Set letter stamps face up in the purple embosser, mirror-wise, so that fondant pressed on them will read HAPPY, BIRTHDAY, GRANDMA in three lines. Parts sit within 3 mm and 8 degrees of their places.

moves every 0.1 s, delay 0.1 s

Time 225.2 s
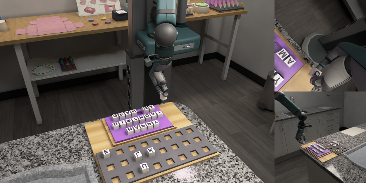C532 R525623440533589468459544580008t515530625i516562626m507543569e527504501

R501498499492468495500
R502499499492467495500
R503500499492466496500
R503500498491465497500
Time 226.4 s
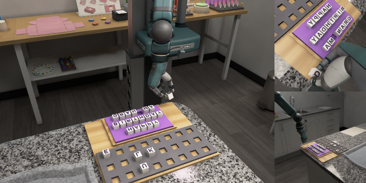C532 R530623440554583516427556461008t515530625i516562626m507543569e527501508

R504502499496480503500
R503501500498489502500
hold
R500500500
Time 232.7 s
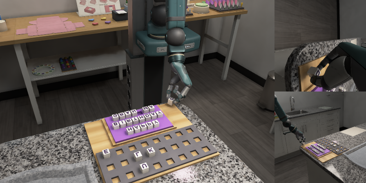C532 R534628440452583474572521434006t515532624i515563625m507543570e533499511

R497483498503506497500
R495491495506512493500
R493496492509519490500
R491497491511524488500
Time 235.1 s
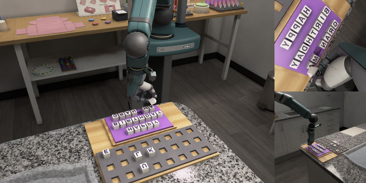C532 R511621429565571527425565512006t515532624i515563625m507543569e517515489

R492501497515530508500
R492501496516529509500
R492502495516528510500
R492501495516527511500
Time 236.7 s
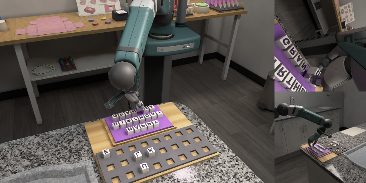C532 R502623424545588515470499595006t515532624i515563625m507543569e511543470

R499513500498497497500
R499514501498498498500
R500510500
R500505499
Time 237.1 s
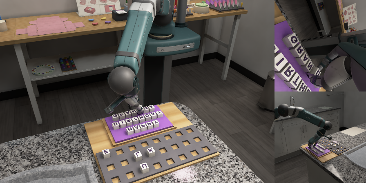C532 R502628424547587514467502595006t515532624i515563625m507543569e511545470

R501502499499500500500
R501502501495500501500
R501502503490500502500
R500502504489500502500
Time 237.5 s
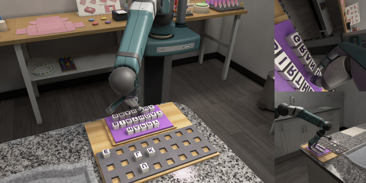C532 R502629424546588510467506594006t515532624i515563625m507543569e511544470

R499503503492500502500
R499503501495500501500
hold
hold
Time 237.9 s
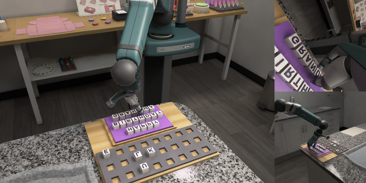C532 R501630424544590501467515593006t515532624i515563625m507543569e511536474

hold
Rt501502499
Rt500501500i500499500
Rt500499500i500501500
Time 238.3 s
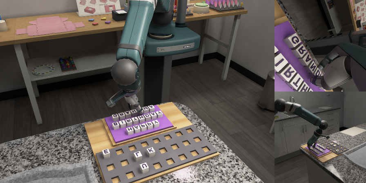C532 R501630424544590501467515593006t515532624i515563625m507543569e511535474

Rt500497500i500504500
R500500500t500496500i500505500
hold
hold
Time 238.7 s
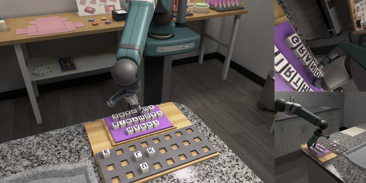C532 R501630424544590501467515593011t515528624i515566625m507543569e512535474

Ri500503500
hold
R500500500
hold
R500499500
R500498500i499502501
R500495500t500499500i499500501m500500501
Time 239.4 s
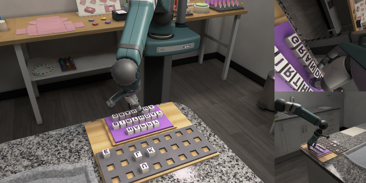C532 R501630424544590501467515593014t515527624i515569625m507543569e512535474

R500490500i500499500m500500502
R500484500m500499503
R500481500500499499500t500494500i500503499m500500502
R500485500497496497500t500488500i500510500m500500502
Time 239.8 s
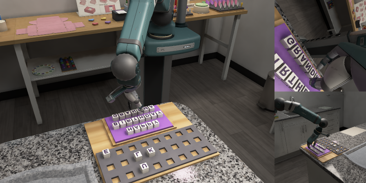C532 R501625424544590501467515593014t515526624i515569625m507543571e512533475

R499492501494492495500m500500502
R498494501491488493500m500500502
R497494502488485492500m500501502
R497492502486482492500
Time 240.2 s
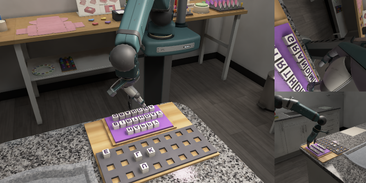C532 R501621424551586499456526586030t515515624i515578626m507543573e512529478

R497492503485480492500
R498491502485478493500
R498491502486478494500
R497491502486477495500
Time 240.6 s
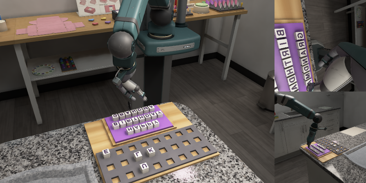C532 R500618425560580498439548563031t515515624i515579626m507544574e512520485

R497491503486477496500
R497491503486476497500
R498491503487476498500
R498491502487476499500
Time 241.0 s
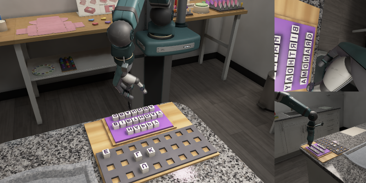C532 R499614427564576504426561529031t515515624i515579626m507544574e513513492

R498491503488476500500
R497490503488475501500
R497490503488475502500
R498490503488475504500
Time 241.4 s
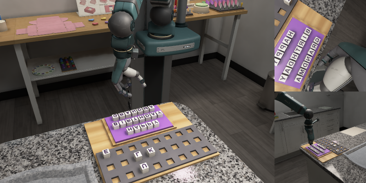C532 R498610428561578512422562492031t515515624i515579626m507544574e514508499

R498490504489475505500
R498489504489474506500
R498490505490474507500
R499490505490474508500
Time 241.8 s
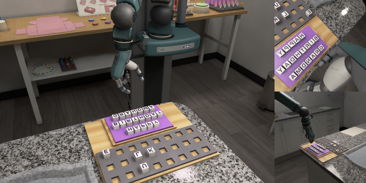C532 R497606430549585520428552455031t515515624i515579626m507544574e516503507

R499490505491475509500
R499489505491475510500
R499490506492475511500
R500490506492476511500
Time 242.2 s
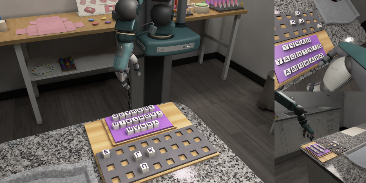C532 R495602432530593522444536425031t515515624i515579626m507544574e519498514

R500491506493479511500
R500493505495482509500
R500495504496487508500
R500497501498492504500
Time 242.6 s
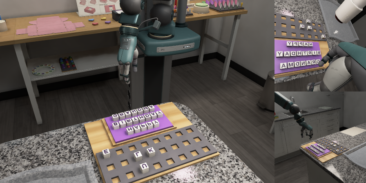C532 R495599434510598520464522409031t515515624i515579626m507544574e522495522

hold
R500499500500500500500
R500500500
hold
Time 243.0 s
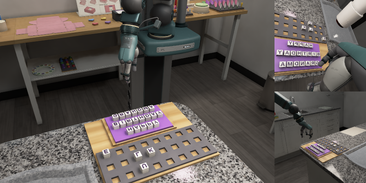C532 R494599434507598519467520408031t515515624i515579626m507544574e522495523

hold
hold
hold
hold
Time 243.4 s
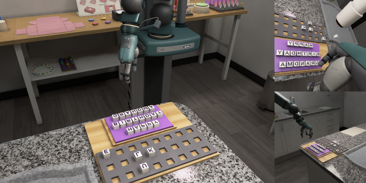C532 R494599434507598518467520408031t515515624i515579626m507544574e522495523

hold
hold
hold
hold
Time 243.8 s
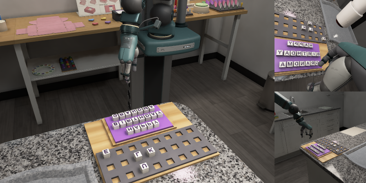C532 R494599434507598518467520408031t515515624i515579626m507544574e522495523

done
